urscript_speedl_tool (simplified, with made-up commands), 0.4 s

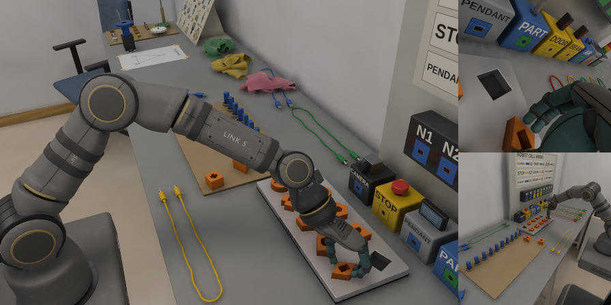R 171 589 473, 2 100 -1, 80 -2 -61, 29, tips 13 18 104, 20 59 106, 6 59 106. Base. Camera 635, -4 56 82, 100 7 0

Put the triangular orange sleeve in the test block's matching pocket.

speedl(in_tool([0.076, -0.150, -0.082, 0.01, -0.01, -0.60]), a=5)
rq_move(85)
set_thumb([0.000, -0.027, 0.000])
set_index([0.000, 0.028, 0.000])
set_middle([0.000, 0.030, 0.000])
set_base([0.000, 0.000, 0.000])
